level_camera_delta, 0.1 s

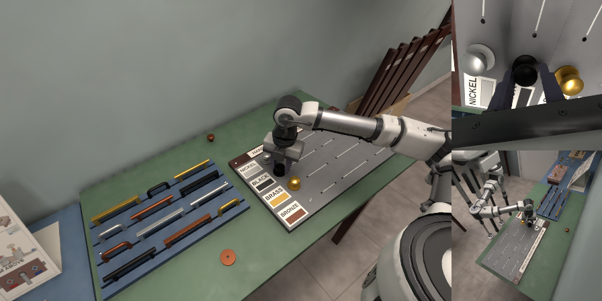R 133 565 463, 1 100 0, 87 -1 -50, 36. Base. Camera 613, -6 71 70, 100 8 0

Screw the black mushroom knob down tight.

R500500500500444500500 B500500500
